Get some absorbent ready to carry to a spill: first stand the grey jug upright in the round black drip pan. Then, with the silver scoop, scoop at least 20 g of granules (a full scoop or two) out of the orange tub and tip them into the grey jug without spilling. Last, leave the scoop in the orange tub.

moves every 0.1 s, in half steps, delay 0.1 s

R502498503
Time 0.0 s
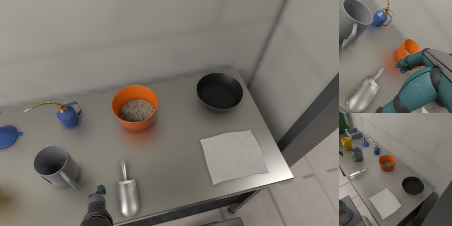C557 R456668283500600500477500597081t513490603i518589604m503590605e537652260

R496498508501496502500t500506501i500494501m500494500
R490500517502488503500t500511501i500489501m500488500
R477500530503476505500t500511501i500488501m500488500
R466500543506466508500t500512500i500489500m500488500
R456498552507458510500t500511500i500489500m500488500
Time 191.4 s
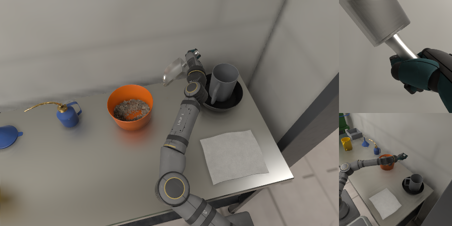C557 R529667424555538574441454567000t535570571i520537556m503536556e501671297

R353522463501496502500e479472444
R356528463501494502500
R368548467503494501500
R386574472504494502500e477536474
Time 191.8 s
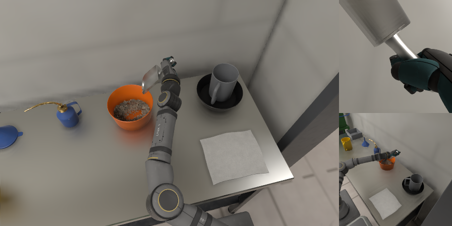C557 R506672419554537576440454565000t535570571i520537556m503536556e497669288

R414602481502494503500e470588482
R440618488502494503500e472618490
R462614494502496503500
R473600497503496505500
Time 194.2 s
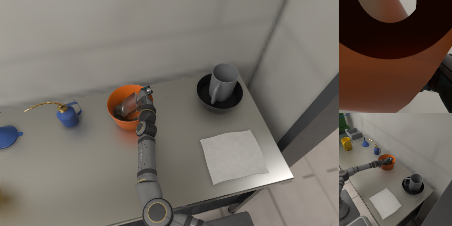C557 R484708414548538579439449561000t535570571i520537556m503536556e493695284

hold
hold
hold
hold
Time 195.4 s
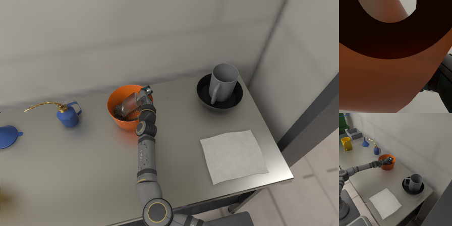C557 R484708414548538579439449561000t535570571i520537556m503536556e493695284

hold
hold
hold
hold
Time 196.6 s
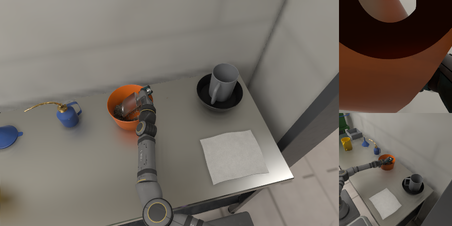C557 R484708414548538579439449561000t535570571i520537556m503536556e493695284

hold
hold
hold
hold
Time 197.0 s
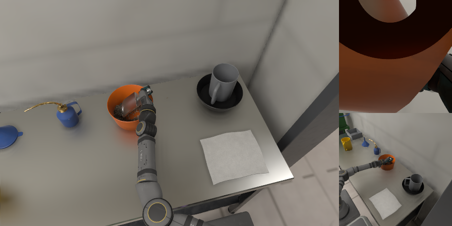C557 R484708414548538579439449561000t535570571i520537556m503536556e493695284

hold
hold
hold
hold
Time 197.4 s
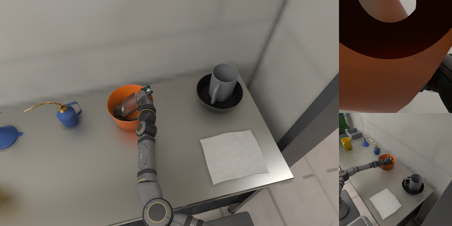C557 R484708414548538579439449561000t535570571i520537556m503536556e493695284

hold
hold
hold
hold
hold
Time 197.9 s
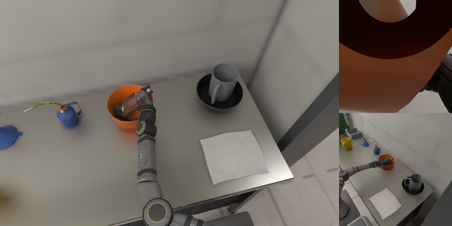C557 R484708414548538579439449561000t535570571i520537556m503536556e493695284

hold
hold
hold
hold
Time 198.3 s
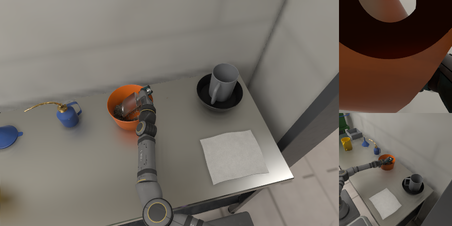C557 R484708414548538579439449561000t535570571i520537556m503536556e493695284

hold
hold
hold
Rt502500499i499499499m501499499
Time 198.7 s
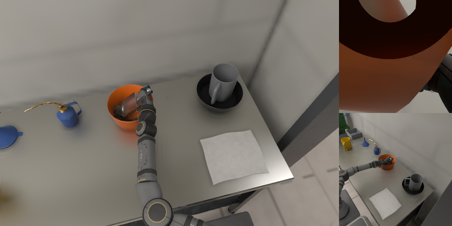C557 R484708414548538579439449561000t535570571i520537556m503536556e493695284

Rt501500500i499500500m500499500
Rt500499500i500501500m500501500
Rt500498501i501502500m500502500
Rt500498501i501502500m500503500
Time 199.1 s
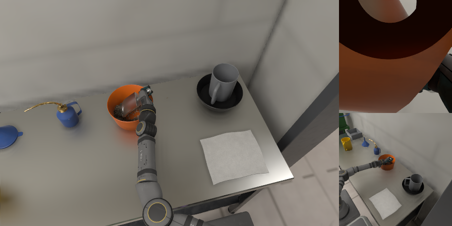C557 R484708414548538579439449561000t536570571i519537557m503535557e493695284

Rt501497502i500502501m500502501
Rt502475522i498503526m501507527
Rt496459529i497531546m502526544
Rt487456527i499539542m500541543
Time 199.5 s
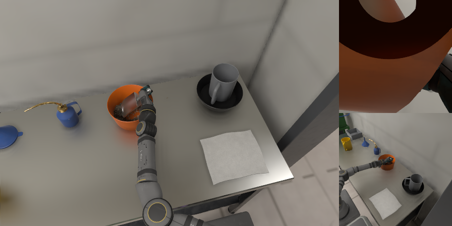C557 R484708414548538579439449561000t538559583i518536571m504536571e493695284

Rt478463515i500530521m499533523
Rt479466506i501512504m500515506
Rt479471500i500500501m500501500
Rt484477497m500498500
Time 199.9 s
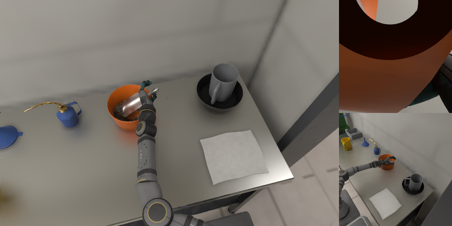C557 R484708414548538579439449561042t519516604i518570605m504572605e493695285

Rt496497499
Rt504507501
Rt506511502i500501500
Rt504507501m500501500
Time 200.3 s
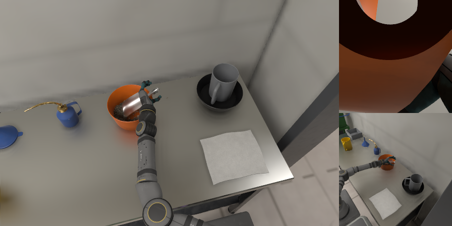C557 R484708414548538579439449561056t509501604i518570605m504570605e493695284

hold
hold
hold
hold
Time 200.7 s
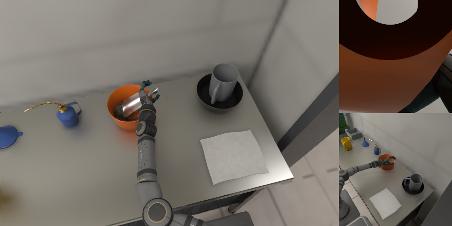C557 R484708414548538579439449561050t512508605i518571605m504571605e493695284

hold
hold
hold
hold
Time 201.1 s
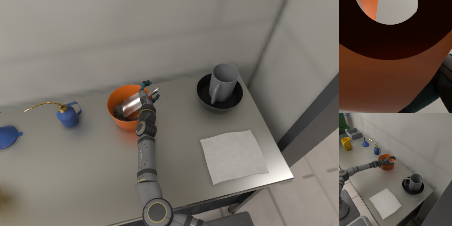C557 R484708414548538579439449561050t512508605i518571605m504571605e493695284

hold
R491492484
R481482465
R471470444
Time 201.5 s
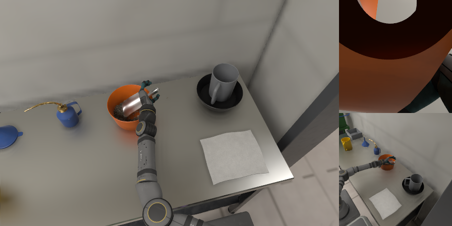C557 R484708414548538579439449561050t512508605i518571605m504571605e493694284

R469460434
R480446429
R491432426
R504416424
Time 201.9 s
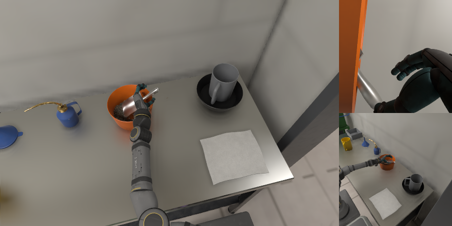C557 R479701404548538579439449561050t512508605i518571605m504571605e489688272

R514408425
R515416434
R515432448
R510458469
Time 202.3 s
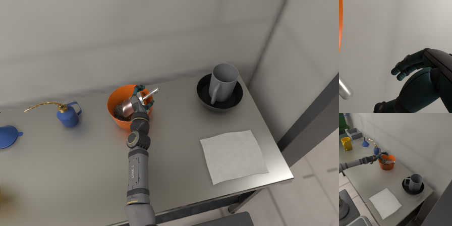C557 R479689393548538579439449561050t512508605i518571605m504571605e488680263

R507478485
R504490495
hold
R503498501
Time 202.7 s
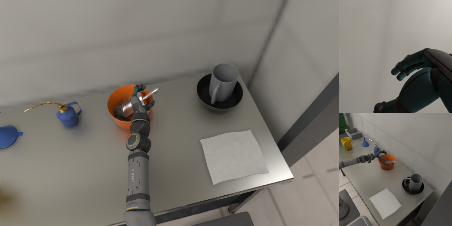C557 R480684389548538579439449561050t512508605i518571605m504571605e489675259

hold
hold
hold
hold
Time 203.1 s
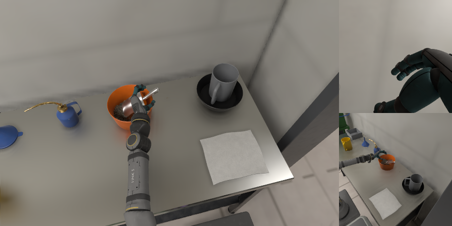C557 R481684389548538579439449561050t512508605i518571605m504571605e489675259

hold
hold
hold
hold
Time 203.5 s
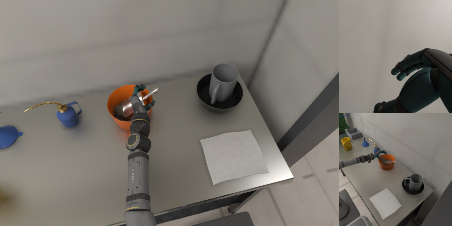C557 R481684389548538579439449561050t512508605i518571605m504571605e489675259

hold
hold
hold
hold
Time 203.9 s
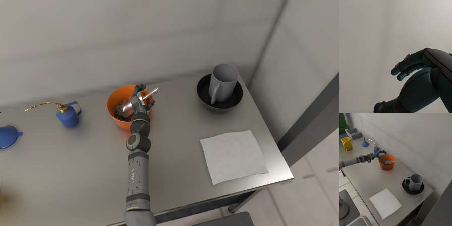C557 R481684389548538579439449561050t512508605i518571605m504571605e489675259

done
